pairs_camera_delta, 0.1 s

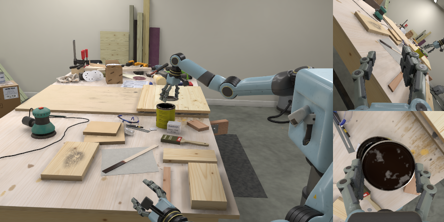R 18 -69 1698, -19 88 44, 69 -20 69, 92. L -72 244 896, -56 -28 78, 65 -74 21, 50. Camera 660, 3 -94 -33

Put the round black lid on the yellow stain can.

R: position x=-20 y=+14 z=-10 rotation rx=+0.7 ry=-4.6 rz=-2.1 grip=-6 | L: position x=+0 y=+0 z=+0 rotation rx=+0.0 ry=+0.1 rz=+0.1
